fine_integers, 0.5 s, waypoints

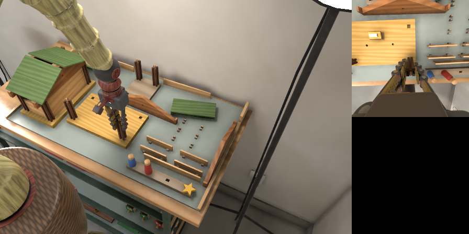R 469 55 129, 1 -1 -100, 28 -96 1, 21. Base. Camera 95 -572 1025, 47 43 -77, 68 -73 0
46855,5464,12915,31043,4359,169,2123,0,0,0

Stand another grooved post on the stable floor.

46851,5431,11848,31045,4353,182,44,-4,-1,0
